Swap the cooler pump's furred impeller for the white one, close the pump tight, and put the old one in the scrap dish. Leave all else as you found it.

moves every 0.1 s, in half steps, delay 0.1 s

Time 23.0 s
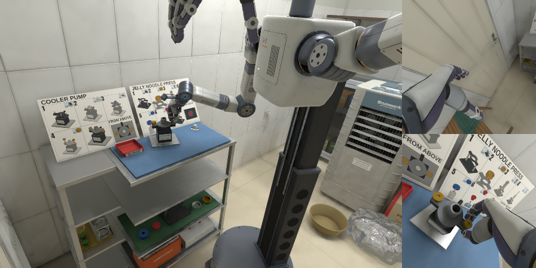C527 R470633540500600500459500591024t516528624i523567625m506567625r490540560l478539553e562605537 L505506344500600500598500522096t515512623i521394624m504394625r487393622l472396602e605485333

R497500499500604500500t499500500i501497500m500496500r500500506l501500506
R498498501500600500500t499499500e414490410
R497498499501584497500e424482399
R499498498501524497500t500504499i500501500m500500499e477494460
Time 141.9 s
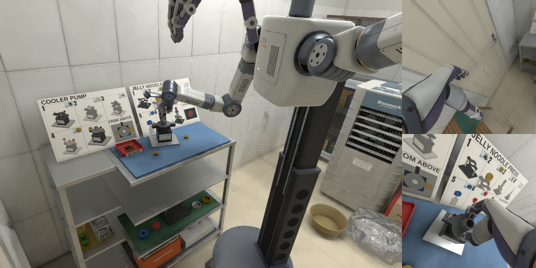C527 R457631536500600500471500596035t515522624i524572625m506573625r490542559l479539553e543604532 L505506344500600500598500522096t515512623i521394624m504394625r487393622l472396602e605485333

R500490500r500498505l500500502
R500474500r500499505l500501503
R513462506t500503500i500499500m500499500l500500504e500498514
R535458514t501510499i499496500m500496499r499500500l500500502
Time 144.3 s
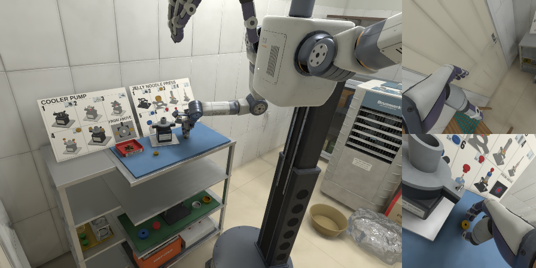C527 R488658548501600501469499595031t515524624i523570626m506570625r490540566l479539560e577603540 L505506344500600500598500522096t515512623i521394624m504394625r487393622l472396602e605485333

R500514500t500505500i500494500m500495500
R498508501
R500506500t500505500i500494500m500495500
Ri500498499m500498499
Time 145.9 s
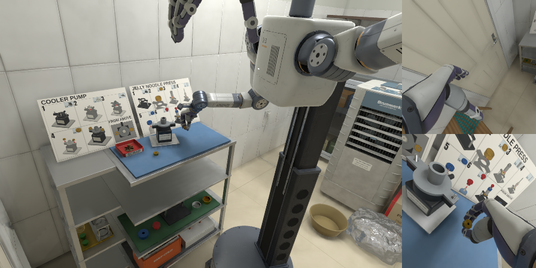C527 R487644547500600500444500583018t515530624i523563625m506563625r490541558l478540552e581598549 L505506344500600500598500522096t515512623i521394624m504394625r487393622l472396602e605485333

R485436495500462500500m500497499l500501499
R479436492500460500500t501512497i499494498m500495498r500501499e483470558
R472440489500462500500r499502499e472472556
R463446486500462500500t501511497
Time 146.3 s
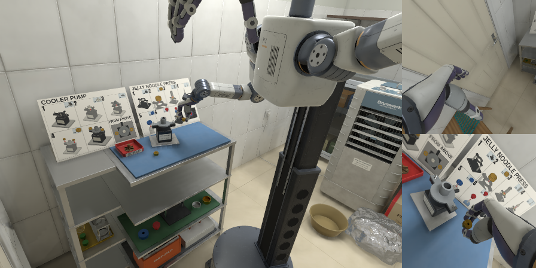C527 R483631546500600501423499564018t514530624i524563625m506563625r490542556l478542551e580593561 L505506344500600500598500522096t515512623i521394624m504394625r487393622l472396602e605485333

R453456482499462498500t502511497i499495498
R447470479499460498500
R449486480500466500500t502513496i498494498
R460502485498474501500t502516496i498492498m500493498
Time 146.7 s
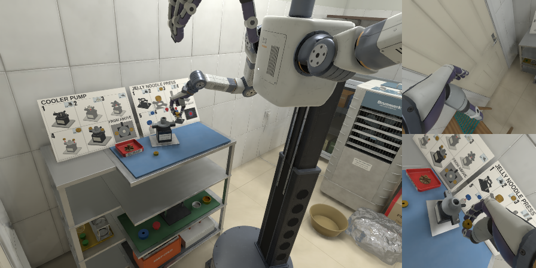C527 R474623543501600501409500541018t515530624i524563625m506563625r490543556l478542551e571588570 L505506344500600500598500522096t515512623i521394624m504394625r487393622l472396602e605485333

R475508490498484501500t502517495i498491498
Rm500492497
Rt502515495m500493497
Rt501512497i499493498m500494498
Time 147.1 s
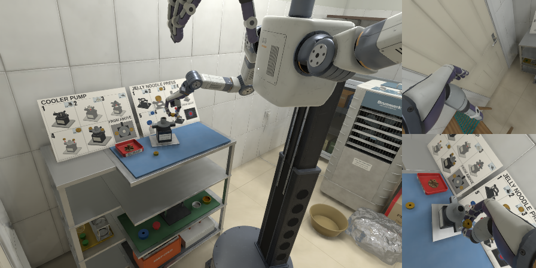C527 R469624541500600500405500532018t515531624i523563626m506564625r490543556l478542551e566587572 L505506344500600500598500522096t515512623i521394624m504394625r487393622l472396602e605485333

Rt501509497i499494498m500496498
R500502500t501507498i499495498m500497499
R502504499t501506499i499496499
R504508500500498500500t501508498
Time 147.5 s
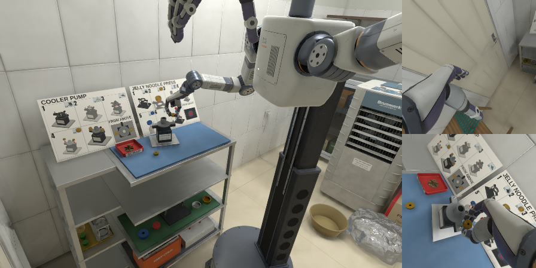C527 R469625541500600500405500532019t515529624i523563625m506564625r490543556l478542551e566587572 L505506344500600500598500522096t515512623i521394624m504394625r487393622l472396602e605485333

R503514501t501513497i499494498m500495498
R500518500t501512497
R499518498t501510497m500496498
R500514500
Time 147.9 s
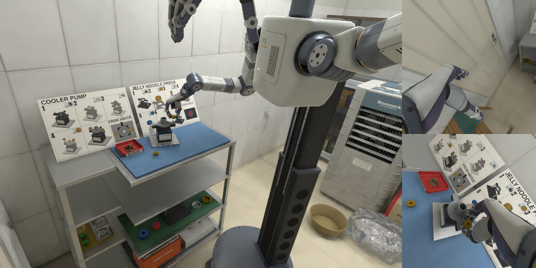C527 R470628541500600500405500531018t515530624i523563625m506564625r490543556l478542551e567588571 L505506344500600500598500522096t515512623i521394624m504394625r487393622l472396602e605485333

R500512500t501510497
R500510500t502513496i499493498m500494498
R500508500t502516495i499492498m500493498
R500506500t502517495i499491498
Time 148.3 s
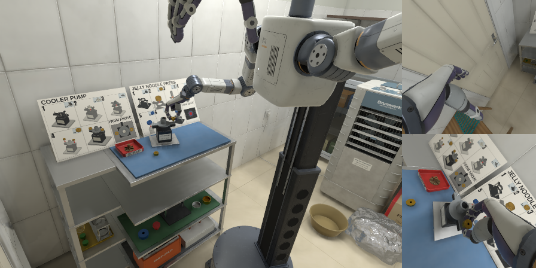C527 R470630541500600500405500531018t515530624i523563625m506564625r490543556l478542551e568588570 L505506344500600500598500522096t515512623i521394624m504394625r487393622l472396602e605485333

Ri499491497
Rt502515496
Rt501512497i499493498m499494498
Rt501510497i499494498m499495498
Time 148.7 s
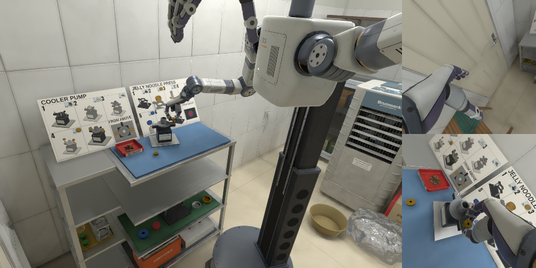C527 R470631541500600500405500531018t515530624i524563625m507563625r490543556l478542551e568588570 L505506344500600500598500522096t515512623i521394624m504394625r487393622l472396602e605485333

Rm500496498
R500504500t501509498i499495499
R500510500t501509498
R500512500500518500500t502511497i498494498m500495498
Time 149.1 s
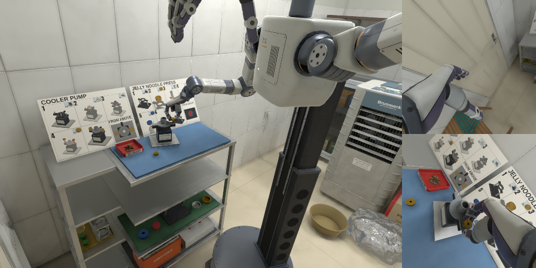C527 R470631541500600500405500531019t515530624i524563625m507564625r490543556l478542551e568588570 L505506344500600500598500522096t515512623i521394624m504394625r487393622l472396602e605485333

R500506500500548500500e491540444
R500502500500576500500t501510497i499495498m500496499
R500502500502594499500t501511497
R500502500502602499500t501514496i499493498m499495498e444558382
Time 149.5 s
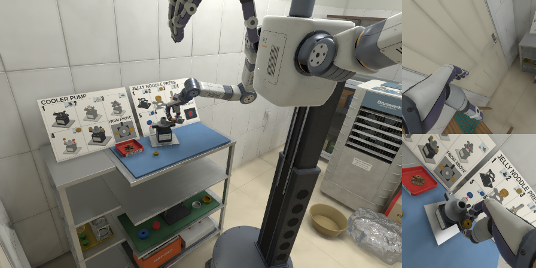C527 R470632541500600500423500564019t515530624i524563625m507563625r490543556l478542551e566595560 L505506344500600500598500522096t515512623i521394624m504394625r487393622l472396602e605485333

R498502501502602499500t502516496i498492498m499493498
R498502501500604500500
R499502503500604500500m500494498
R498502504500602500500t502514496i499493498m500495498e422506370
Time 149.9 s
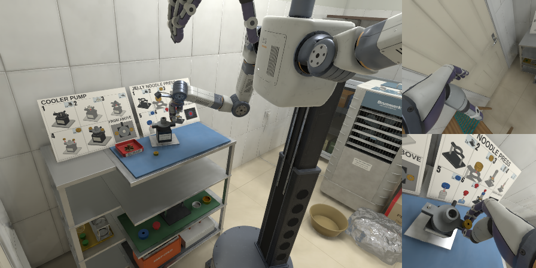C527 R470632541499600500485500599018t515530624i523563625m506563625r490543556l478542551e554605536 L505506344500600500598500522096t515512623i521394624m504394625r487393622l472396602e605485333

R498500504501596497500t502511497i499495499m500497499e423492341
R500502500501554497500t501506498i500498499m500499499
R502504499502486499500t501501500i500501500m500500501
R502504503502432499500t500497501i500501500m500501500
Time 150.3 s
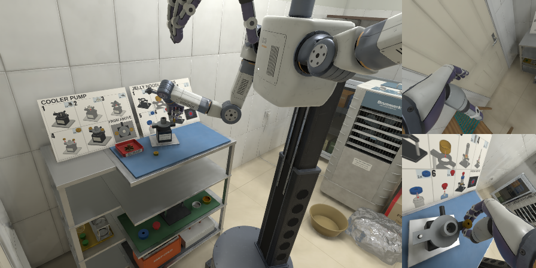C527 R469632540500600500535500594019t514530624i524564625m506564625r490543556l478542551e541604511 L504506343500600500598500522096t515512623i521394624m504394625r487393622l472396602e605485333

R502502503500406500500t500495500i500503500m500503500e580514570
R499500503500398500500i500503500
R498498501501394502500e584492629
R500500500501394502500m500501500r500499502l500499501e578478645
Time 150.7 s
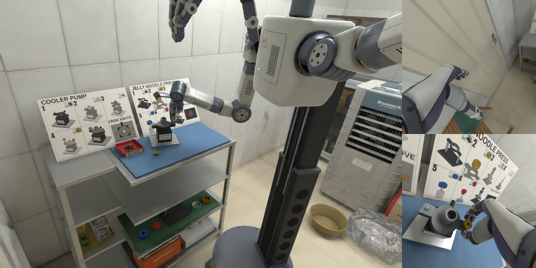C527 R470632541501600500473500596027t515525624i523567625m506567625r490543556l478542551e554607522 L505506344500600500598500522096t515512623i521394624m504394625r487393622l472396602e605485333

R503500501498392501500i500501500m500501500r500498506l500499503
R502500499497396499500t500505500i500496500m500496500r500497510l501498508
R502498499498400501500e543442624
Rl501499505
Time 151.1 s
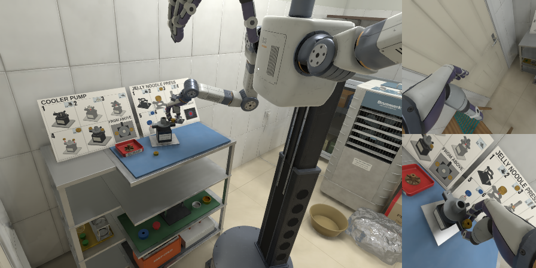C527 R470633541501600501416500555024t515527624i524566626m506566625r490540564l478540557e568601549 L505506344500600500598500522096t515512623i521394624m504394625r487393622l472396602e605485333

R499496498498508501500t501503499i500498499m500499499
R498498497498564501500t501510497i499493498m500496498r500501498l500500498
R498498497498592501500t502517495i499490497m500493497r500500497l501500497
R498498497501600502500t503518494e442540386
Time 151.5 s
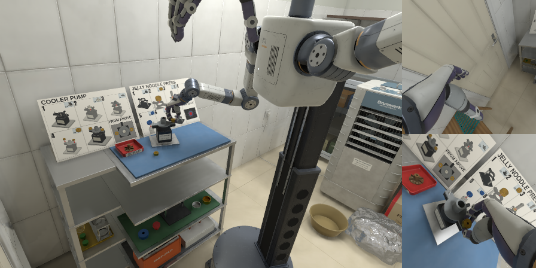C527 R470633541500600500423500564019t514529624i524564625m506562624r490540565l479539558e568600551 L505506344500600500598500522096t515512623i521394624m504394625r487393622l472396602e605485333

R498498497502602499500t504518495i498490497m500493498r500500497l501501497e424522418
R496498498502604499500t505518495i498489497r500500497e413510427
R496498500500606500500l500500498
R494496502501602502500t506516495i499490497m500494497r500501497l500500498e413498401
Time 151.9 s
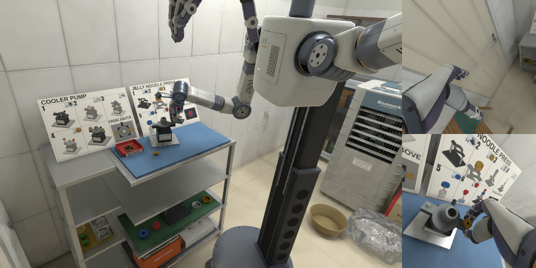C527 R470633541500600500485500599017t512530624i524563625m506561624r490540561l479540555e555606532 L505506344500600500598500522096t515512623i521394624m504394625r487393622l472396602e605485333

R494496502503596501500t506514496i499493498m500497498l500500498e416488371
R496498500502554499500t503507498i499497499m500498499r500500499l500500499
R496498500502490499500t500501500i499500500m500499500r500499502l500500501
R496498505500434500500t500497500i500501500m500501500
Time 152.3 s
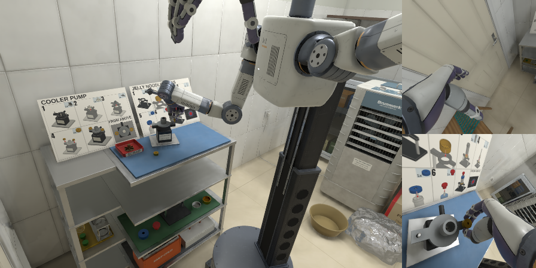C527 R470633540501600500534500594018t512530624i524564626m506562625r490540559l478540553e541605510 L505506343500600500598500522096t515512623i521394624m504394625r487393622l472396602e605485333

R498498504500406500500t500495500i500503499m500503499e578514571
R499498503501398502500i500503500m500503500
R500500500501398502500i500502500e580492627
R500500500500394500500t501500500i500501500m500502500r500500501l500500502e575478644
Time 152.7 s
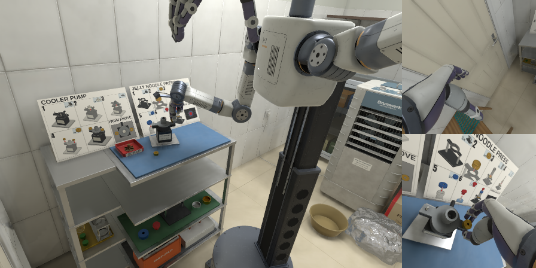C527 R470632541500600501473500596026t512526624i524567625m506565624r490540561l478540554e554607522 L505506344500600500598500522096t515512623i521394624m504394625r487393622l472396602e605485333

R501500502500394500500t502500500m500502500r500500502
R501500502498396501500t503504501i500496500m500498501r500501505l501499505
R501498502498402501500e544442626
Rt501504500
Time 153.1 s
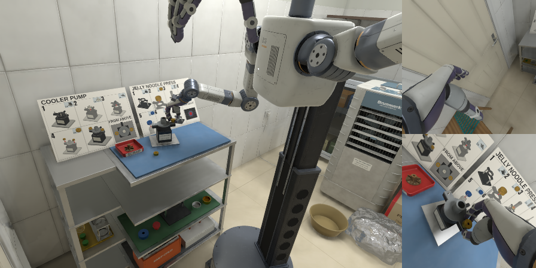C527 R470633541500600501416500554024t514527624i524566625m506566625r490540565l479539558e568601548 L505506344500600500598500522096t515512623i521394624m504394625r487393622l472396602e605485333

R500498500498510501500t501505499m500498499
R499500498498564501500t501512496i499494498m500495497r500500497l500500498
R498500497500592500500t501517495i498491497m500493497
R498498497500602500500t503518494i498491497r500500497l501500497e439540385
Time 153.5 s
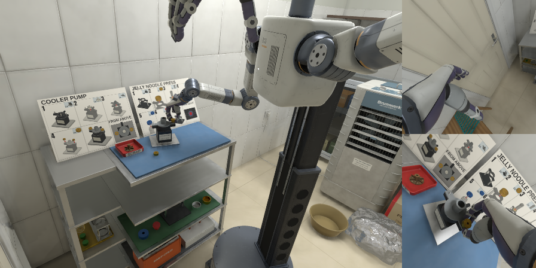C527 R470633541500600500423500564018t514530624i524564625m506562624r490541565l479539558e569600551 L505506344500600500598500522096t515512623i521394624m504394625r487393622l472396602e605485333

R496498498500604500500r500500497l501501497e424522418
R496500500500604500500t505518495i499490497m499492497r500500497e415510426
R496498500502604499500t506517495i499489497r500500497l500500498
R494498502502604499500m500493497r500500497l500500498
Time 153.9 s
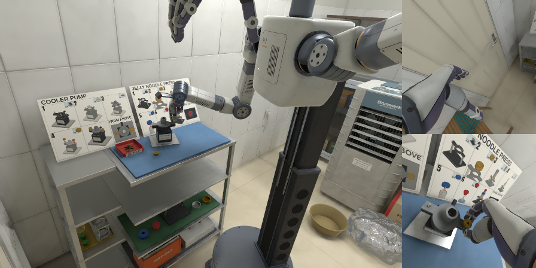C527 R470633541500600499484501599017t512530624i524563625m506561624r490540561l479540555e556606532 L505506344500600500598500522096t515512623i521394624m504394625r487393622l472396602e605485333

R494498502502598499500t506516495i498492498m500495498l500500498e414488372
R496498500t503508498i499496499m500498499r500500499l500500499
R497498499502490499500t501500500i500501500m499500500r500500502l500500501
R498500504503436501500t500497500i500501499m500501499r500500502
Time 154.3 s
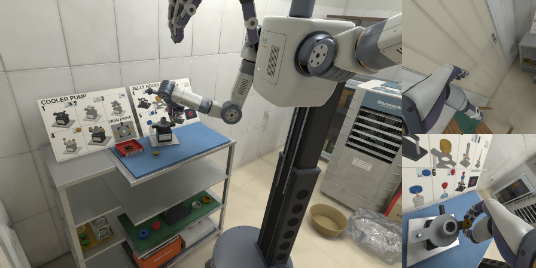C527 R470632540501600500534500594018t512531624i524565626m506562625r490540559l479540553e541605511 L505506344500600500598500522096t515512623i521394624m504394625r487393622l472396602e605485333

R499500506501408502500t500495500i500502499m500503499e578514571
R499498503500398500500t500497500i500502500
R501500502500396500500m500501500e581492628
R500500500500396500500e577478643
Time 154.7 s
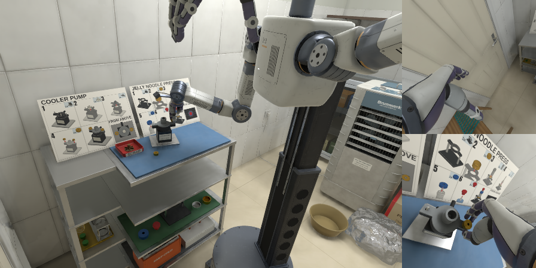C527 R470632541501600501472500596025t512526624i524567625m505565624r490540561l479540554e554607522 L505506344500600500598500522096t515512623i521394624m504394625r487393622l472396602e605485333

R501502502500394500500t501500500m500502501r500500502l500500502
R503500501498398501500t503502500m501502501r500500505l500499505
R504498502498404501500t503508499i499497499m501499500r500500504l500500504e545442623
R501498502t502502500i499499500m501500500r500500503l501500503
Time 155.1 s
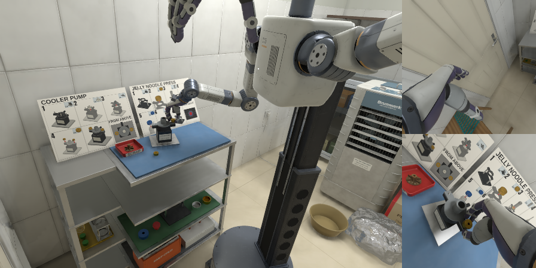C527 R470633541500600501416500554025t514527624i524567625m506567625r490540564l478539558e568601549 L505506344500600500598500522096t515512623i521394624m504394625r487393622l472396602e605485333

R498498501498510501500t501508498i499495499m500497499r500500499l501500499
R497500499498566501500t501514496i499492498m500494498r500500497l501500497
R497500499500592500500t502517495i499491498m499493498
R497500499500602500500t503517495m499494498r500500497l500500497e440540387
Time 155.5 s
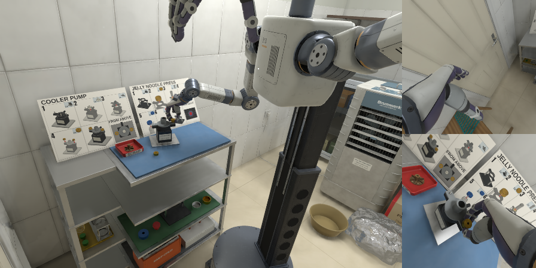C527 R470632541500600500423500564019t514530623i523565625m506564624r490540563l479539557e569600550 L505506344500600500598500522096t515512623i521394624m504394625r487393622l472396602e605485333

R497500499500606500500t504518495i499491498m500494498r500500497e423522416
R497500502500604500500m500493498l500500498
R497500502502606499500i499490497r500500497l501501498e413504418
R497500502502602499500l501501498e414498405
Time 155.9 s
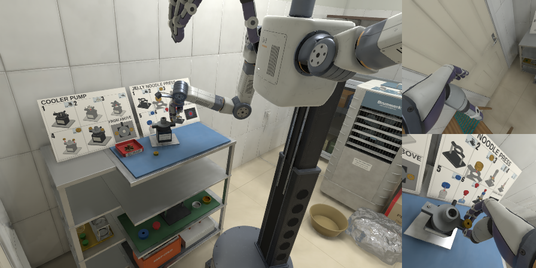C527 R470632541500600499484500599018t513531624i524564625m506563624r491540560l479539554e555606531 L505506344500600500598500522096t515512623i521394624m504394625r487393622l472396602e605485333

R495500503502598499500e415488374
R497500502501574497500t505519494i498492498r499501498l500501498e432482382
R498500501501540497500
Rt506517495l499501499
